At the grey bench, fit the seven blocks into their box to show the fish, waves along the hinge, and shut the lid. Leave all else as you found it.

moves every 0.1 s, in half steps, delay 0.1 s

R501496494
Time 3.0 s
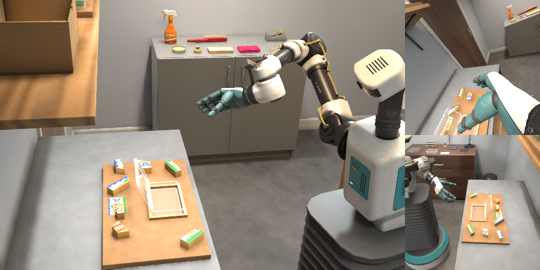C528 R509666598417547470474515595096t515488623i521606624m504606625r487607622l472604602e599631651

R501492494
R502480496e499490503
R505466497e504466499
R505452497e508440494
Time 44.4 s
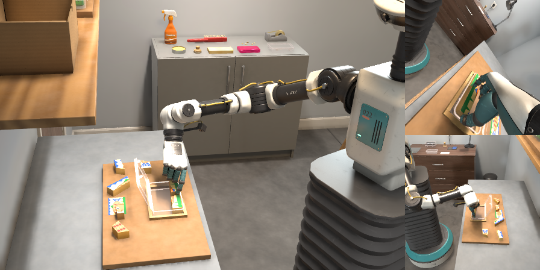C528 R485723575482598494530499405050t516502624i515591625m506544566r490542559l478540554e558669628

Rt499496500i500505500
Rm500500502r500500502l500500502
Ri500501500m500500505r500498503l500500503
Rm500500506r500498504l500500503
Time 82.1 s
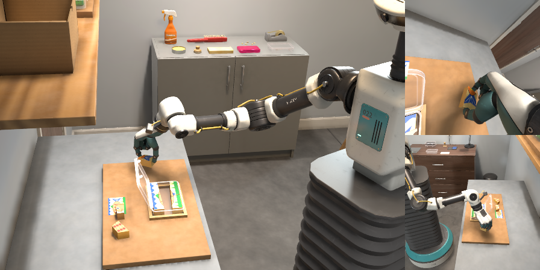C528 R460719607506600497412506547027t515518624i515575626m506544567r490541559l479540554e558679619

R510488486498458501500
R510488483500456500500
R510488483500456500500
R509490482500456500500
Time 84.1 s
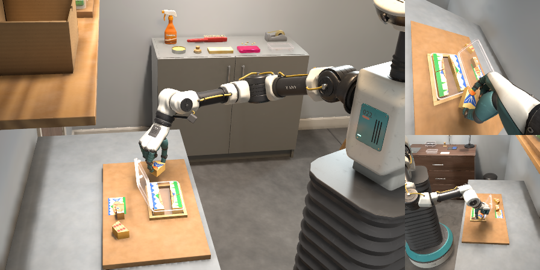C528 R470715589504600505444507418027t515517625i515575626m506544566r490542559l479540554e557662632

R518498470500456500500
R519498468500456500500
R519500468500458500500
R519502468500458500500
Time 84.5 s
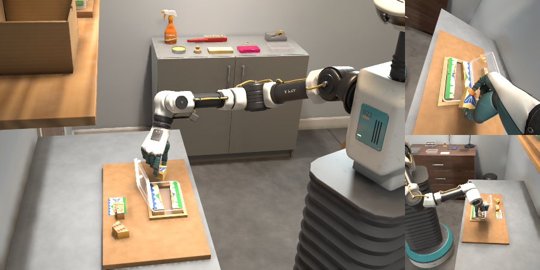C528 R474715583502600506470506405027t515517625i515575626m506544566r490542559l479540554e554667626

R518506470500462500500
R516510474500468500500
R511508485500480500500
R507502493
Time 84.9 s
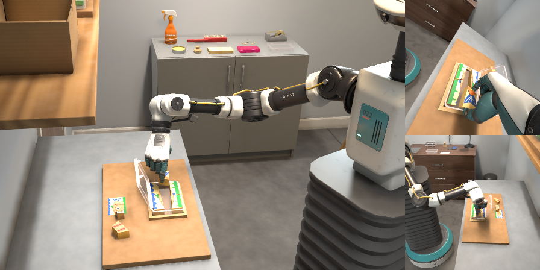C528 R476717578500600506495506400027t515517625i515575626m506544566r490542559l479540554e551673619

hold
hold
R502502499501502502500
R502508496502502503500
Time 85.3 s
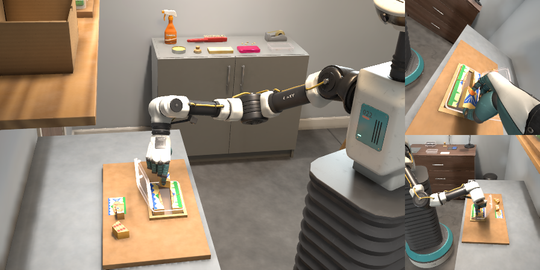C528 R477718577500600506499506400027t515517625i515575626m506544566r490542559l479540554e551674617

R502512496
R503512498
R501512502
R501514502
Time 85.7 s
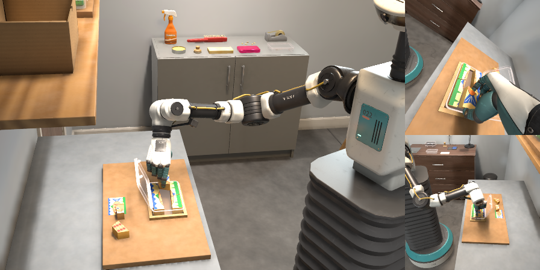C528 R477721576499600507498507400027t515517625i515575626m506544566r490542559l479540554e552675617

R501512502
R502510503t500505499i500495499
Rt500502500i500498500
R503500501t500499500i500501500
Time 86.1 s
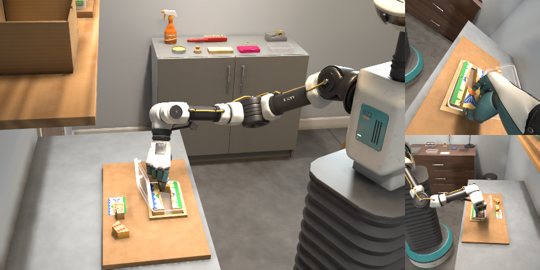C528 R477724577499600507498507400027t515517625i515575625m506544566r490542559l479540554e552676616

R502498499t500496500i500503500
Rt500494500i500505500
Rt500496500i500505500m500499504r500500502l500500502
Ri500503500m500499505l500499504
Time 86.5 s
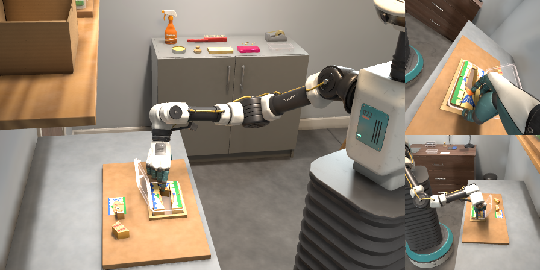C528 R477724577499600507498507400034t515513625i515580626m506544566r490542559l479540554e552676616

Rm500500506
Rm500500504r500500502l501499503
Rm500500503
Rr500500502
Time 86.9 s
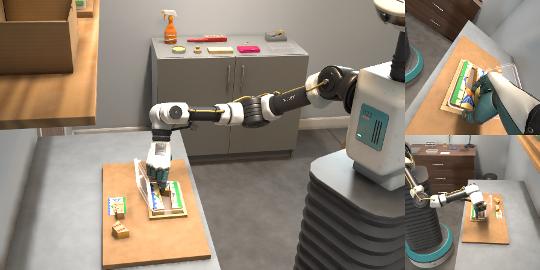C528 R477724577499600507498507400036t515512625i515582626m506543573r490542563l479539559e552676616

Rt500501500r499500502l500500501
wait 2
R508486490r500499501
R513476477500502500500t500504500i500495500r500499502
R522472454499510503500
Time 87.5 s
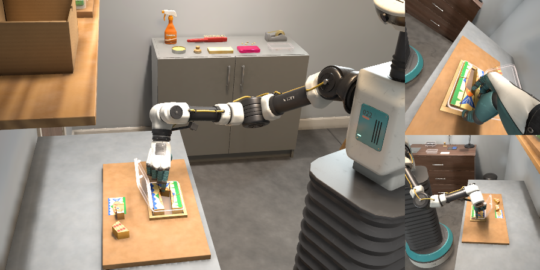C528 R477723576499600507498507400035t515513625i515581626m506543574r490541565l479539560e552676616

R527478433499518506500t500504500i500495500
R528484410499526506500t500504500i500494500
R522488398497532507500t500504500
R507492391497536507500t500504500
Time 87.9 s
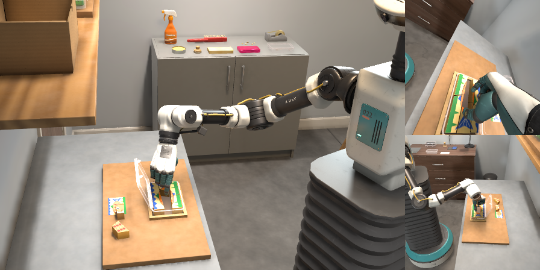C528 R481719563497600507485506401026t515518625i515574626m506543574r490541566l479539560e555679617

R492494394498536508500t500504499i501495499r500500499
R474494394498536508500t499500500i500499500r501500500
R458496400500536510500t500501500i500501500
R442496412500536510500
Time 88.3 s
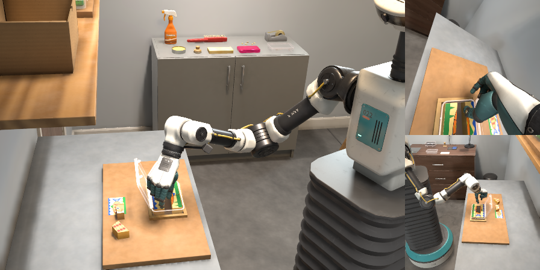C528 R479719543493600506461503408021t515521624i515571625m506543574r490541566l479539560e557693598

R428496423501536509500t500501500
R415496440502536511500
R408496451502536511500r499500500
R413498465504536509500
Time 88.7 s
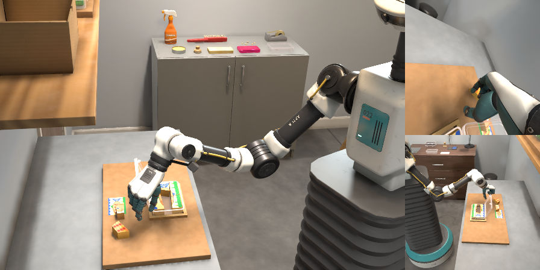C528 R464719529490599509440501420021t515521625i515572625m506543574r491541566l479539560e554695571

R421500477504534509500
R440504488504530509500
R459506494504526509500
R480504499502516506500
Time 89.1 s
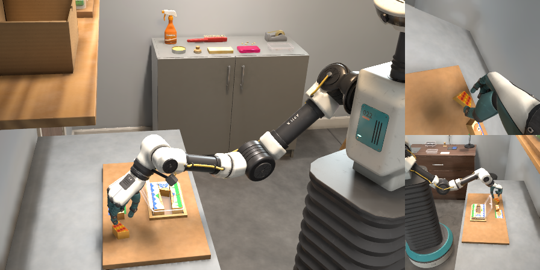C528 R450719524488598513425499434022t515521625i515572625m506543574r490540566l479539560e548688557

R494500502
R499496503501502502500
hold
hold
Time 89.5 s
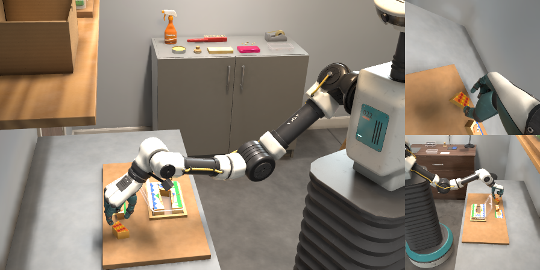C528 R448720524487598515421499439022t515521625i515572625m506543574r490540566l479539560e547687555

R503496501
hold
hold
R502498503
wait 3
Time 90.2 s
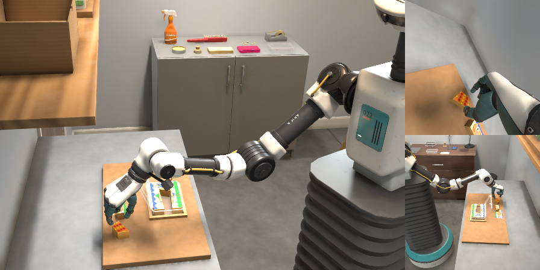C528 R448720524487598515421499439022t515521625i515572625m506543574r490540566l479539560e547687555

R503508498
R503520498
R503530498
R502528499
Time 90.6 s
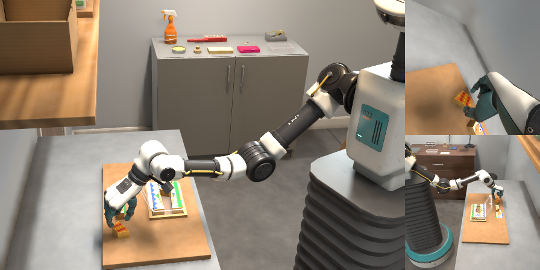C528 R448723524487598515421499439022t515521625i515572625m506543574r490540566l479539560e547688555

R502520499
R503514498
hold
R504500499
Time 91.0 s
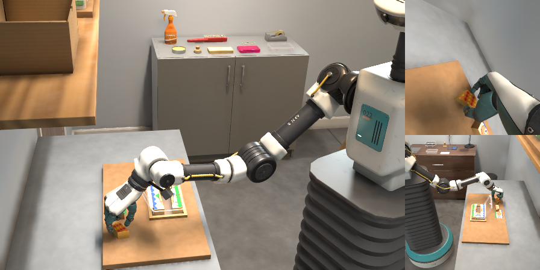C528 R448727524487598515421499438022t515521625i515572625m506543574r490540566l479539560e548688555

R503496501
Rt500505500i500495500
hold
Rt500505500i500495500
Rt500505500i500495500
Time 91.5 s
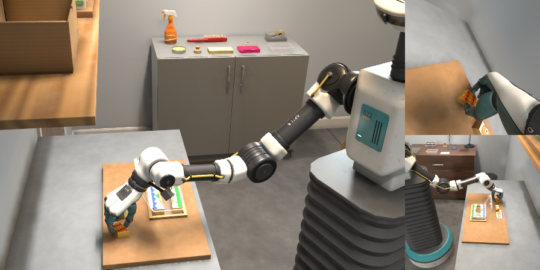C528 R448728524487598515421499439015t515526625i515569626m506543574r490540566l479539560e548688555

Rt500502500i500497500
Rt500504499i500495499r500500499l500500499
Rt500505498i500494498m500500497r500500497l500500497
Rt500508498i501492498l501500497
R504490499m500500497r500500497
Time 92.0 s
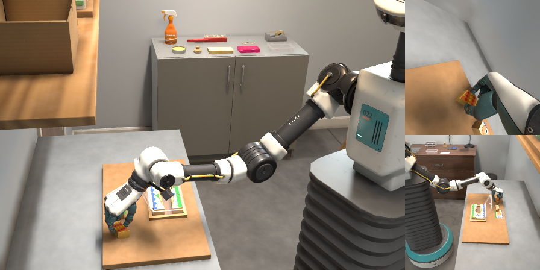C528 R448728524487598515421499439013t515527624i515566625m506544572r490540564l478539558e548688555

R507476500t500507499m500500497r500500497l501501498
R514468500500494500500m500500497l500501498
R523470501500484500500
R533478502500472500500m500500497r500501498l500501498
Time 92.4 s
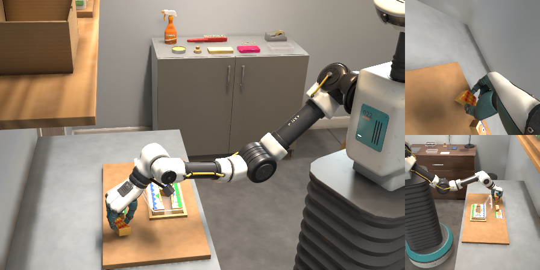C528 R449724524486598515423499437013t515527625i515566625m507544569r490540561l479540555e548689555

R536484502500462500500
R538490503500458500500
R537494501500458500500
R540496502500458500500
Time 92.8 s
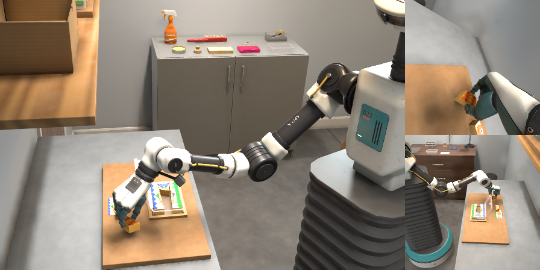C528 R455722525483598511440499420013t515527625i515566625m507544566r490541559l478541553e550691561

R537496501499456498500
R537498501499456498500
R537496501500458500500
R539498500500458500500
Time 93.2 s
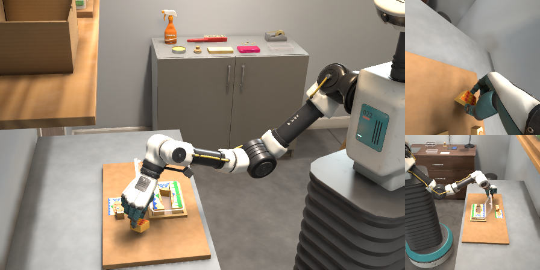C528 R462722525481598506465499406013t515527625i515566625m507544566r490541559l478541553e551693568

R539498500500458500500
R539498500499456498500
R539498500499456498500
R537498501500456500500
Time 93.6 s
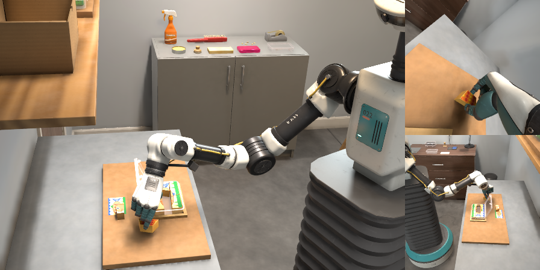C528 R469722525480598500493499400013t515527625i515566625m507544566r490541559l478541553e551693572

R538498498500458500500
R538498498500458500500
R538498498499458498500
R535502498500460500500
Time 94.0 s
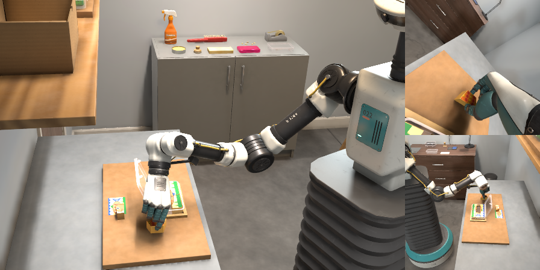C528 R476723524480598494521498402013t515527625i515566625m507544566r490541559l478541553e550692575

R533506499502464499500t501507499i500494499
R525512497502474499500
R516516499
R506516498
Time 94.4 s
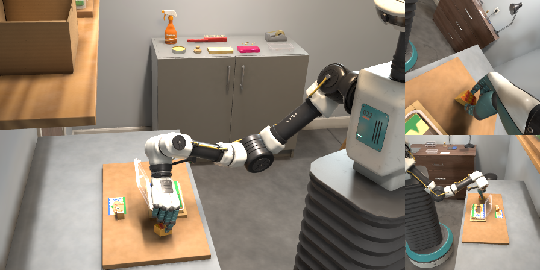C528 R481725524482598491542499409013t515527625i515567626m507544566r490541559l478541553e550692574

R503510501500500500500
R502504499t501503499i501496499
Rt499500500i500499500
Rt500498500i500502500
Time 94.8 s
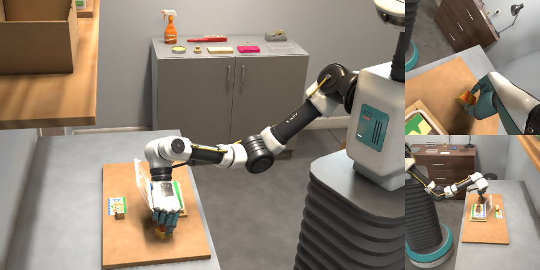C528 R481727524483598490542499409014t516527625i515567626m507544566r490541559l478541553e550692574

Rt500496500i500505500
Rt500494500i500506500m500500502r500500502l500500501
Rt500496500i500504500m500500505r500500503l500500503
Ri500501500m500500506r500500503
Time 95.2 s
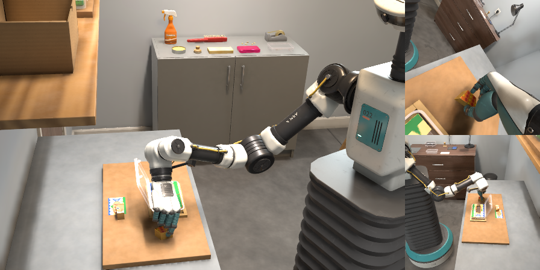C528 R481727524483598490542499409021t515522625i515573626m507543567r490541560l478541554e550692573

Rm500500505r500500503
Rl500500502
Rm500500502r500500502
Rr500500502
Rl500499501
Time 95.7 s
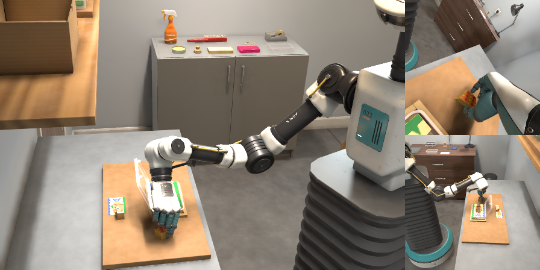C528 R481727524483598490542499409022t515521625i515573626m507543574r490541565l478541558e550692573

Rr500499501
Rr500499501
R503494501l501500501
R503492501500502500500l501500501
R503492501500510500500
R503492498500522500500l500499500
R503492498501532497500l500499500
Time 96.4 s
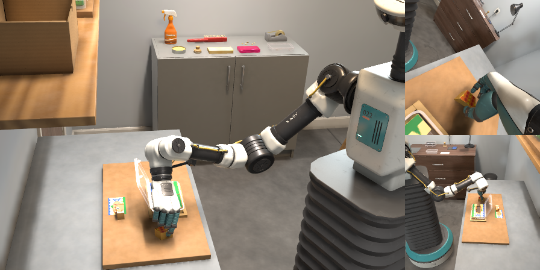C528 R481727524482598491540499409022t515521625i515573626m507543574r490540566l479540559e550693574

R502490499501538497500
R502492499501542497500
R502492499502544499500
R503492498499542498500
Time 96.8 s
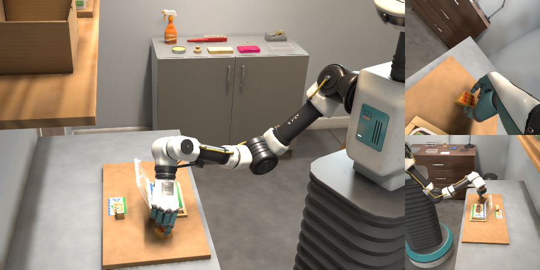C528 R481726524483598495518498402022t515521625i515573626m507543574r490540566l478539559e554696576

R501490497499542498500
R502492499499542498500
R501492497501542497500
R502492499501542497500
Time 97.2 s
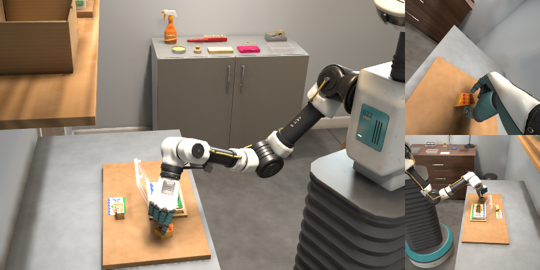C528 R481725524484599500489498401022t515521625i515573626m507543574r490540566l478539559e559699577

R501492497501542497500
R500492500499542498500
R499492498499542498500
R500492500499540498500
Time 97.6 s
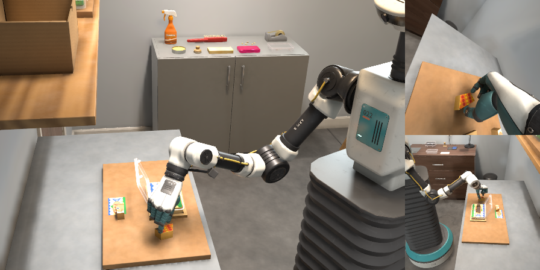C528 R481724524486599504462498408022t515521625i515573626m507543574r490540566l478539559e563702574

R499492498499540498500
R499492498500542500500
R499492498499542498500
R500494500499542498500
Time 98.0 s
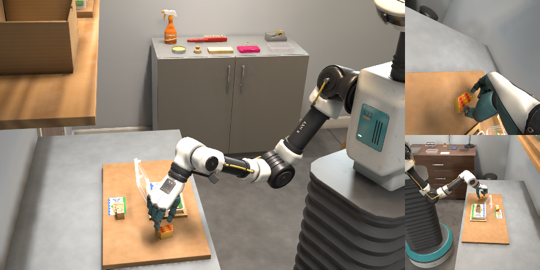C528 R480723524489599506438498422022t515521625i515573626m507543574r490540566l478539559e567704569

R498494501499542498500
R499494498499542498500
R499492498499542498500
R500492500499542498500
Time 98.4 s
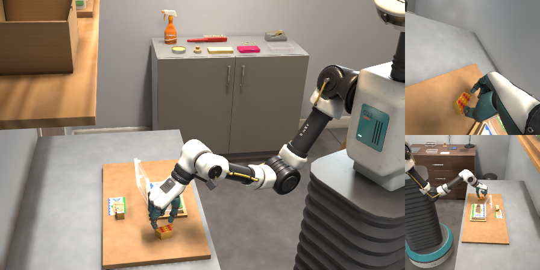C528 R480723524492599508418498442022t515521625i515573626m507543574r490540566l478539559e570705563

R500492500500542500500
R500492500498542501500
R500490500498542501500
R500490500497542499500
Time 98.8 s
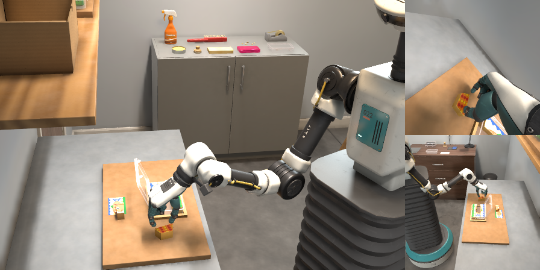C528 R479722524495600508406498467022t515521625i515573626m507543574r490540566l478539559e572705556

R500492500497542499500
R502492499497542499500
R503492501498542501500
R504492499498542501500
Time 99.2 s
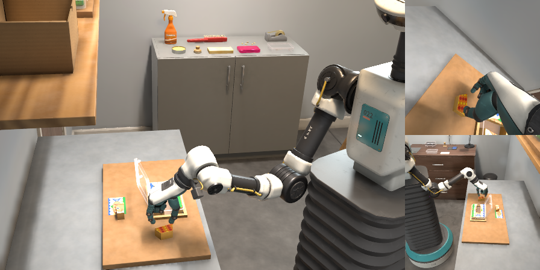C528 R479721524498600507400498495022t515521625i515573626m507543574r490540566l478539559e572703550

R504492499497540499500
R504492499497540499500
R506492501498542501500
R506494501498542501500
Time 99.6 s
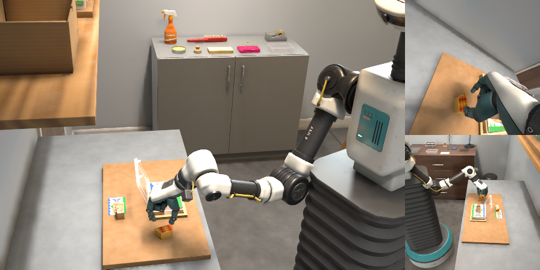C528 R479720524500600505402498522022t515521625i515573626m507543574r490540566l478539559e572701545

R506492498498542501500
R507492500498542501500
R506492498498542501500
R507496500498542501500
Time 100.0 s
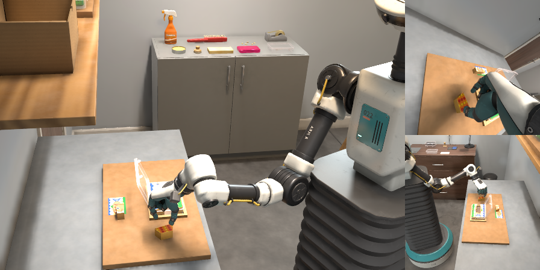C528 R480719524500600504412498548022t515521625i515573626m507543574r490540566l478539559e570699541

R507496500498542501500
R507498500498542501500
R507498500498542501500
R506500501498542501500
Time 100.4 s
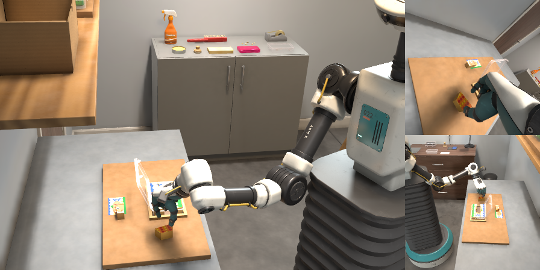C528 R481719524500600503430498571022t515521625i515573626m507543574r490540566l478539559e568696537

R504500499499540503500
R504502499499536503500
R504502499499530503500
R503500501498520501500
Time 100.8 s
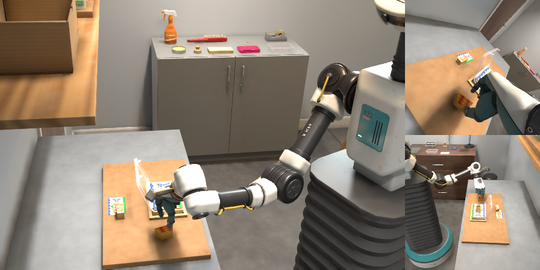C528 R481720524499600502451498587022t515521625i515573626m507543574r490540566l478539559e564692535

hold
R502496499
hold
hold
hold
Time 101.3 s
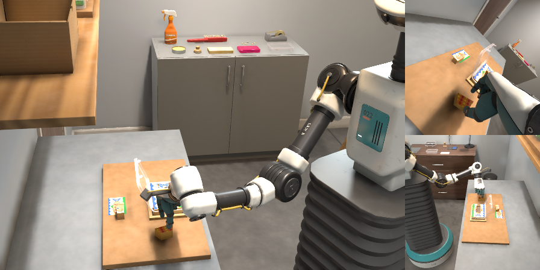C528 R481720524499600501459498591022t515521625i515573626m507543574r490540566l478539559e563691534

hold
R503498498
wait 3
R502508499
R503520498
R504530499
R504528499
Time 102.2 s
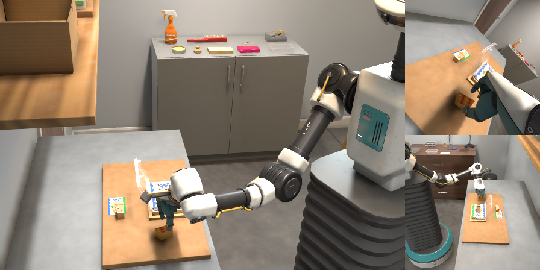C528 R481722524499600501458499591022t515521625i515573626m507543574r490540566l478539559e563691534

R502520499
R502512499
hold
R503500501
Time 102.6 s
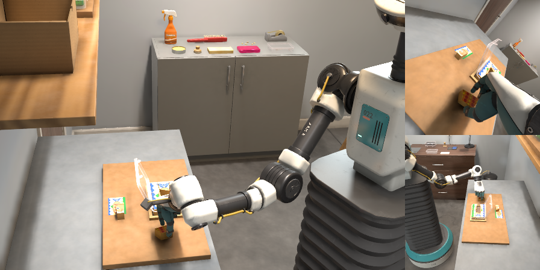C528 R481727524499600501458499591022t515521625i515573626m507543574r490540566l478539559e564692535

hold
Rt500506500i500493500
hold
Rt500506500i500493500
Rt500506500i501493500
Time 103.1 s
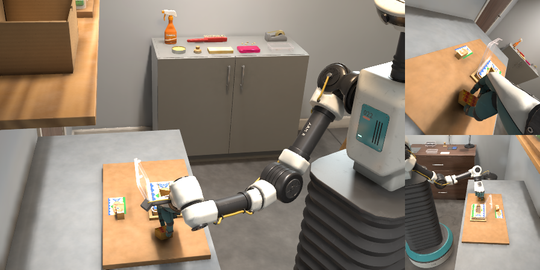C528 R481728524499600501458499591016t515525625i515568626m507543574r490540566l478539559e564692535

Rt500504499i501494499
Rt500507498i501492498m500500497r500500497l501501498
R503488501
R502474506i501494498m500500497r500500497l501500497
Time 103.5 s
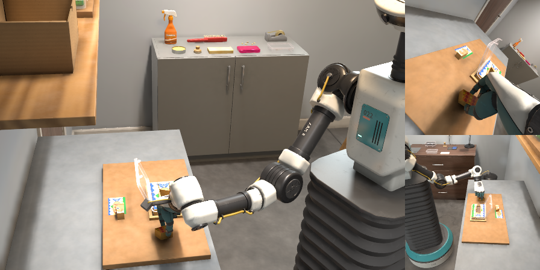C528 R481728524499600501459499591014t515526625i515566626m507543573r490540566l479539559e564692535

R502462513500494500500m500500497r500500497l500500498
R501460523500484500500
R502464530500472500500m500500497r500501497l500501498
R501472536501464502500
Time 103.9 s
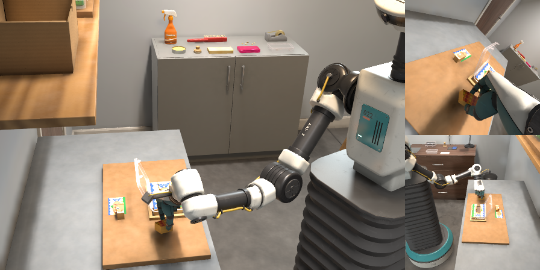C528 R481722526499600501455499589014t515526625i516566626m507543569r490540562l479540556e564693536

R500476539501460502500
R501482543502458499500
R501484543500458500500t501506498m500501499r500501499l500500499
R501488543500458500500
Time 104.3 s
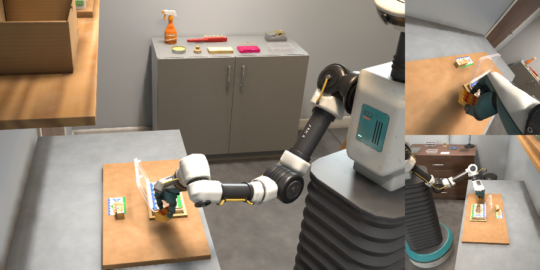C528 R481718534499600501434498575013t515526625i516566626m507543567r490541560l479540554e567699544

R501490543500458500500
R499490544501458502500
R499490544501458502500
R500492546500458500500
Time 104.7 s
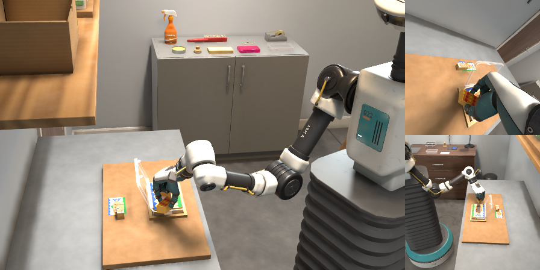C528 R480717542499600501416498554014t515526624i516566626m507544566r490542559l478540553e569703555

R500492546500458500500
R500494546500458500500
R499494544500458500500
R499494544500458500500
